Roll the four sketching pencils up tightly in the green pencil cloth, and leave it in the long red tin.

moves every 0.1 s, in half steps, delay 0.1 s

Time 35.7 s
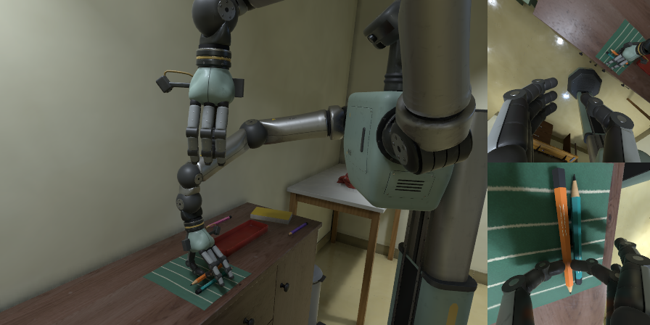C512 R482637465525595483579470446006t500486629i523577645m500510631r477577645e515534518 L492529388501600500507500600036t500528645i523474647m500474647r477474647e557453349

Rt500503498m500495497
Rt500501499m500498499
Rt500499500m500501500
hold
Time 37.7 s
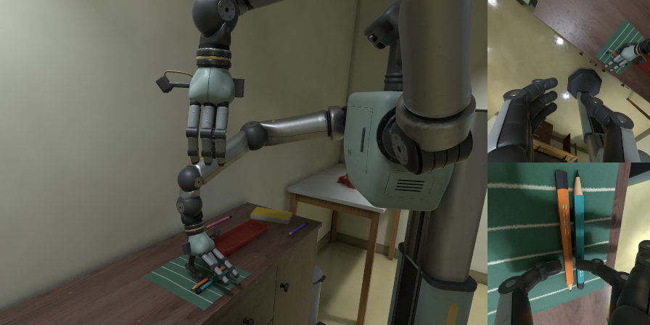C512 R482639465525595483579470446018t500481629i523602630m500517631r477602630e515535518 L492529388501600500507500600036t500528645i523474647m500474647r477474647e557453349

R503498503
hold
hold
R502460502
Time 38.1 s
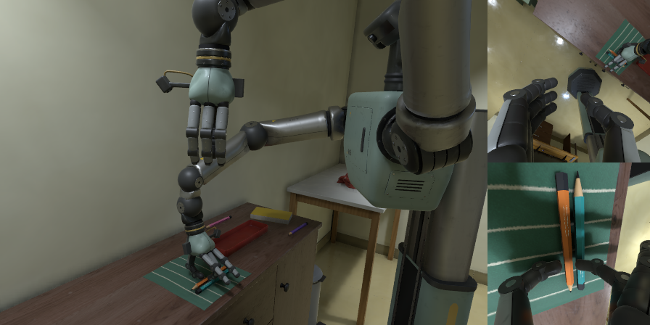C512 R482639465525595483579470446018t500481629i523602629m500517631r477602629e515535518 L492529388501600500507500600036t500528645i523474647m500474647r477474647e557453349

R502422502
R501408504
R503416503e495444513
R502448502e499462504
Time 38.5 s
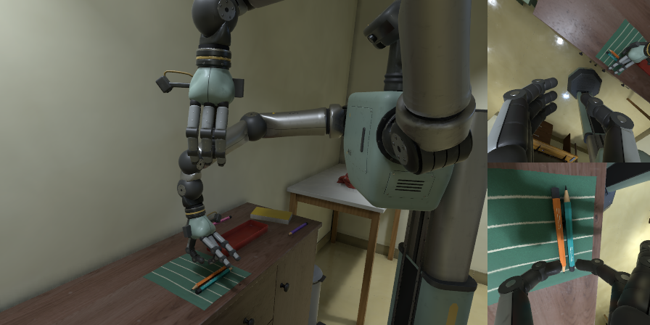C512 R482622465524595483579470446018t500481629i523602629m500517631r477602629e515525524 L492529388501600500507500600036t500528645i523474647m500474647r477474647e557453349

Re501488496
R504498501
hold
Rt500498501m500502500
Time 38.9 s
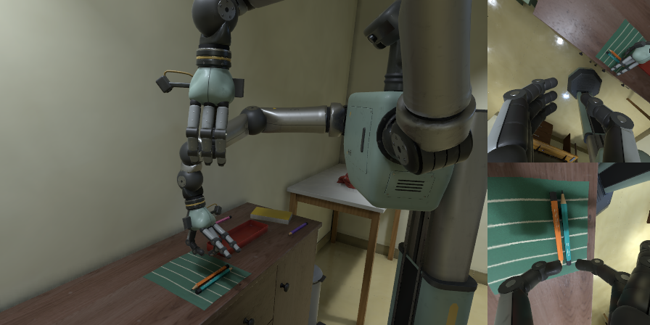C512 R482619465525595483579470446018t500481629i523602629m500517631r477602629e514523524 L492529388501600500507500600036t500528645i523474647m500474647r477474647e557453349

Rt500495501m500505500
Rt500491501m500508500
Rt500489500m500510500
Rt500488501m500511501
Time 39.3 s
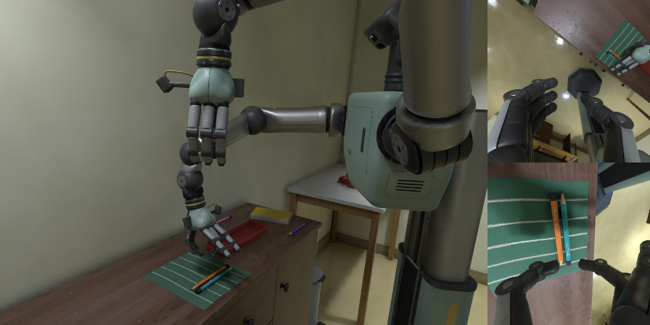C512 R482619465525595483579470446032t500474629i523602629m500525631r477602629e514523524 L492529388501600500507500600036t500528645i523474647m500474647r477474647e557453349

Rt500488505m500512505
Rt500488510m500512510
Rt500488513m500509512
Rt500488511m500511510
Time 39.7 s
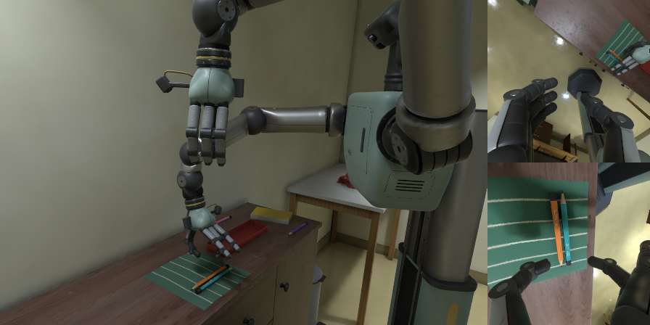C512 R482619465525595483579470446062t500460638i523602629m500540641r477602629e514523524 L492529388501600500507500600036t500528645i523474647m500474647r477474647e557453349

Rt500488507m500510506
Rt500489502m500511502
Rt500489500m500510500
Rt500489499m500511500
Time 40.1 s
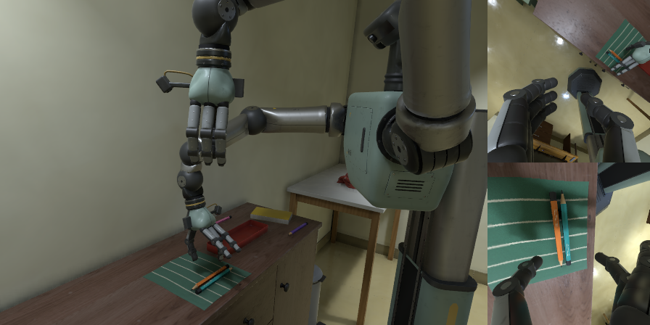C512 R482619465525595483579470446090t500445645i523602629m500553646r477602629e514523524 L492529388501600500507500600036t500528645i523474647m500474647r477474647e557453349

Rt500489499m500511500
Rt500489500m500512500
Rt500490500m500511500
Rt500493501m500510500
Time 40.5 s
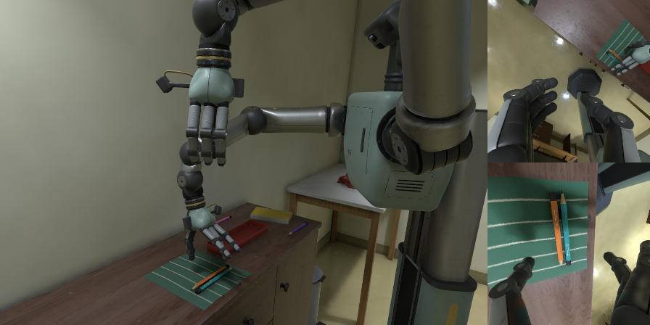C512 R482619465525595483579470446115t500433645i523602629m500566647r477602629e514523524 L492529388501600500507500600036t500528645i523474647m500474647r477474647e557453349

R503500503t500495501m500506500
R507500543t500495500
R513498597
R515498631502502502500
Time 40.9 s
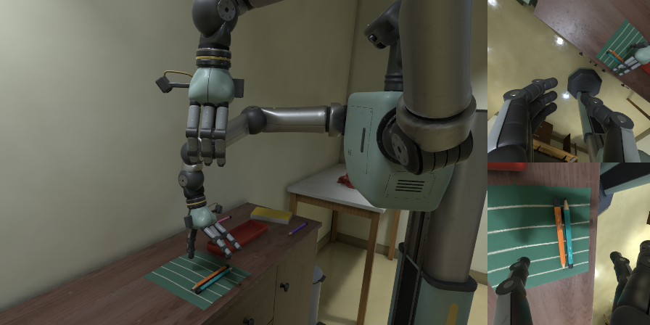C512 R483619474525595483579470446126t500426645i523602629m500574646r477602629e516522532 L492529387501600500507500600036t500528645i523474647m500474647r477474647e557453349

R519498640e532484602
R518498635502502502500e534480592
R517498633
R517500631502500502500
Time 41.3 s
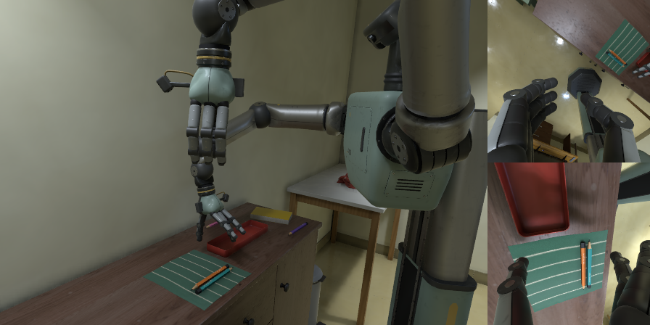C512 R486619500523596484579472445126t500425645i523602629m500574647r477602629e522519550 L492529388501600500507500600036t500528645i523474647m500474647r477474647e557453349

R517498633503500503500
R519498632
R517498629502502502500
R517498633
